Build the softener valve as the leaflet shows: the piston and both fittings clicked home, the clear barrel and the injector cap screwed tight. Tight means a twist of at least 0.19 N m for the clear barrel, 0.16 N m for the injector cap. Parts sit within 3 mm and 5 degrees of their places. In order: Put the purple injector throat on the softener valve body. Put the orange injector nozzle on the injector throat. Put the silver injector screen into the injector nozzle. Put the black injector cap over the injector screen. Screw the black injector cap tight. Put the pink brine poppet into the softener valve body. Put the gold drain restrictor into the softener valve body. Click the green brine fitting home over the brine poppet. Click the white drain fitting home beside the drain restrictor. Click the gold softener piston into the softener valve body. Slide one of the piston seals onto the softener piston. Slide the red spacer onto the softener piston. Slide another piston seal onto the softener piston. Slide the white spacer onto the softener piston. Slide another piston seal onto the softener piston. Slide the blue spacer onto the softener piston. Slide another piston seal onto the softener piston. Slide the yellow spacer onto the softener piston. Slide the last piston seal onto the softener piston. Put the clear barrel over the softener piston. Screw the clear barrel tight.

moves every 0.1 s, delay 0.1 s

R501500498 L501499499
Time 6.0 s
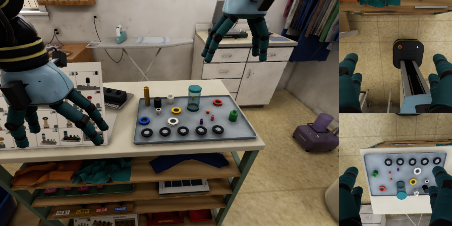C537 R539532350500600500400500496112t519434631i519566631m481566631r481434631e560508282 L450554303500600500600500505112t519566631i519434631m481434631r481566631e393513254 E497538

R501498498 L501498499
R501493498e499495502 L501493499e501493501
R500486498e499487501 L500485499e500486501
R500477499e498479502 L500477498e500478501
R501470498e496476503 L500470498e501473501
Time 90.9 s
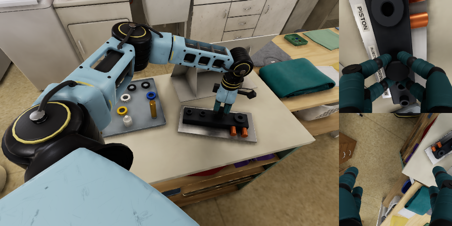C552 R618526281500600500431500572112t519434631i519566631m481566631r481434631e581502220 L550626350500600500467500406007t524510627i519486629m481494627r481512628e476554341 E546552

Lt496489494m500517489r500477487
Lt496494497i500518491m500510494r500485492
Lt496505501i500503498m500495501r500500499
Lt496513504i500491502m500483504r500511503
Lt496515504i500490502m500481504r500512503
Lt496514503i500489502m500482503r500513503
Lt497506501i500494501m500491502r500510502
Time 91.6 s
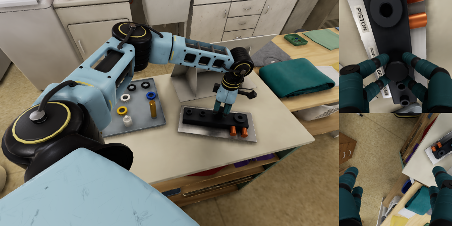C552 R618526281500600500431500572112t519434631i519566631m481566631r481434631e581502220 L550626350500600500465500406027t520522631i519479631m481480630r481520631e476554341 E546552

Lt499501500i500498500m500498500r500503500
Lt500498500m500502500r500499500
Li500501500
hold
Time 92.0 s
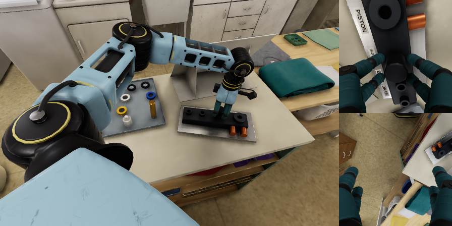C552 R618527281500600500431500572112t519434631i519566631m481566631r481434631e581503221 L550626350499600500465500406034t519525632i519475631m481475631r481525631e476554341 E546552

hold
hold
L499486499
L495473499500498500500t500498500i500501500m500501500r500499500
L476465502500491499500t500492498i500510498m500510498r500490497
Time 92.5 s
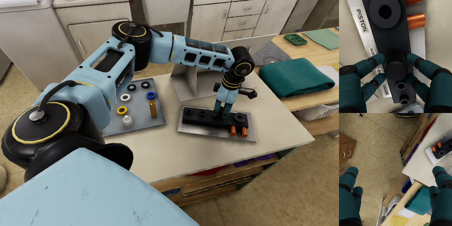C552 R618527281500600500431500572112t519434631i519566631m481566631r481434631e581503220 L549623350500600500465500406032t519524632i519476631m481476631r481524631e475552342 E546552

L454466504500483500500t500496500i500503500m500504500r500496500
L435473507500476500500t500491497i500513496m500513496r500486496
L424481508499472500500t500501501i500498501m500499501r500501501
L419488509499469500500
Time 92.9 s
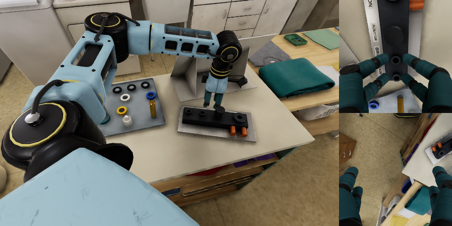C552 R618526281500600500431500572112t519434631i519566631m481566631r481434631e581502221 L532613352501600501488501401015t519516630i519485629m481485629r481515629e456549343 E546552

L417491509499468501500t500504501i500495502
L417492509499468501500m500497501
L417492508499469501500
L417491508499469501500m500499500r500501500
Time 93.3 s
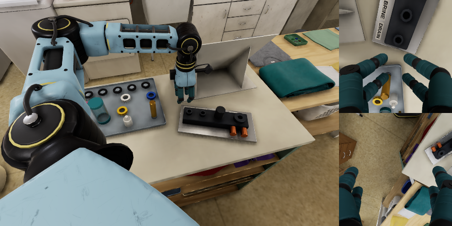C552 R618527281500600500431500572112t519434631i519566631m481566631r481434631e581503221 L505610356501600500523500403024t519520631i519480631m481480631r481520631e431550336 E546552

L417491508499468501500
L417491508499468502500
L417491508499468502500e453508452
L417491509500468502500e459510452
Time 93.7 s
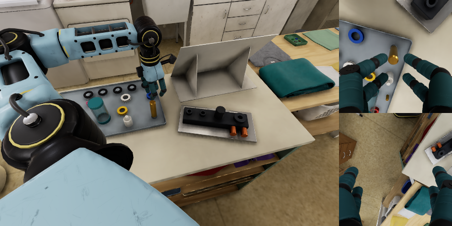C552 R618527281500600500431500572112t519434631i519566631m481566631r481434631e582503221 L478607359501600500556499417024t519520631i519480631m481480631r481520631e411551321 E546552

L418491509500468501500e465511452
L418492508500468501500e471510453
L417491508500469501500e477507457
L417491508500469501500e483505463
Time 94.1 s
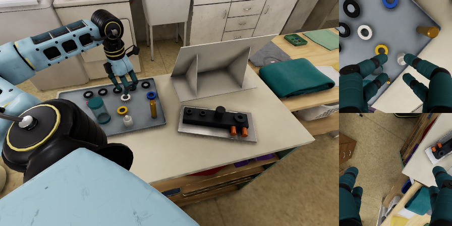C552 R618527281500600500431500572112t519434631i519566631m481566631r481434631e582503221 L451605363501600500582499442024t519520631i519480631m481480631r481520631e400555305 E546552

L416492509500469501500e487504468
L417496509500468501500e491503475
L418503509500469501500e493502479
L424519507500471501500e496504486
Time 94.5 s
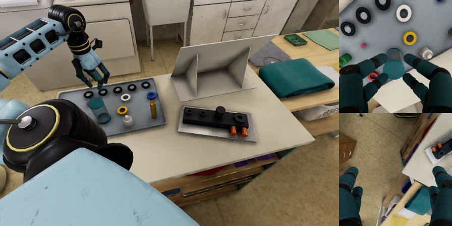C552 R618527281500600500431500572112t519434631i519566631m481566631r481434631e582503221 L425603366501600500597499474024t519520631i519480631m481480631r481520631e397556295 E546552

L432535506500474501500e498506491
L449552504500481502500e500508497
L466561502501487502500e501508501
L482557500e502509503
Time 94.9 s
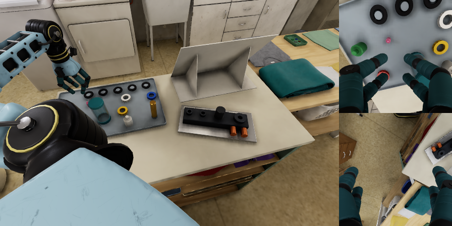C552 R619527281500600500431500572112t519434631i519566631m481566631r481434631e582503221 L406618369501600499600499498024t519520631i519480631m481480631r481520631e397559293 E546552

L491545499501497501500
L497527498
hold
L499503498
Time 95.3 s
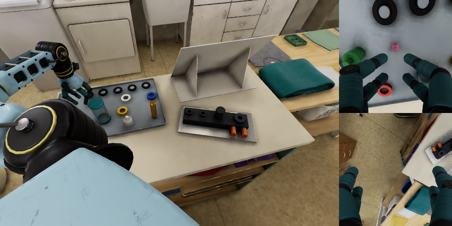C552 R619527281500600500431500572112t519434631i519566631m481566631r481434631e582503220 L404630368500600500600500501024t519520631i519480631m481480631r481520631e397561293 E546552

hold
hold
hold
L500512500
L500524500
